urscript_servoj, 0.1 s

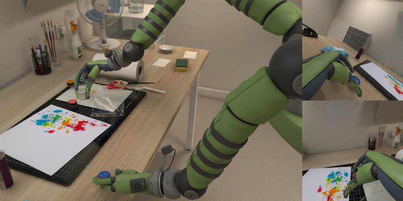R joints 71 43 33 101 8 -28 0, 622 -695 105, 61 13 -78, 36 -92 13, 34, tips 16 6 146, 15 75 144, 6 34 79. L joints -37 85 -10 86 0 -55 57, 655 -295 35, 24 -86 -46, -97 -17 -19, 32, tips 16 -7 146, 15 -74 144, 7 -34 80. Torso joints 474. Camera 821 330 646, -37 -78 -50, -90 43 1
servoj([1.2473, 0.7477, 0.5803, 1.7563, 0.1334, -0.4806, -0.0071]) # right
rq_move(182) # right
set_thumb([0.016, 0.006, 0.146]) # right
set_index([0.015, 0.075, 0.144]) # right
set_middle([0.006, 0.034, 0.079]) # right
servoj([-0.6391, 1.4913, -0.1734, 1.5056, 0.0067, -0.9672, 0.9980]) # left
rq_move(186) # left
set_thumb([0.016, -0.007, 0.146]) # left
set_index([0.015, -0.074, 0.144]) # left
set_middle([0.007, -0.034, 0.080]) # left
set_torso([0.474])

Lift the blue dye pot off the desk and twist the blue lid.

servoj([1.4065, 0.8030, 0.7789, 1.9379, -0.0566, -0.6360, 0.1674]) # right
set_thumb([0.015, 0.006, 0.146]) # right
set_middle([0.006, 0.033, 0.080]) # right
servoj([-0.6408, 1.5193, -0.1688, 1.4621, 0.0172, -0.9515, 0.9909]) # left
set_thumb([0.014, -0.007, 0.146]) # left
set_middle([0.007, -0.033, 0.081]) # left
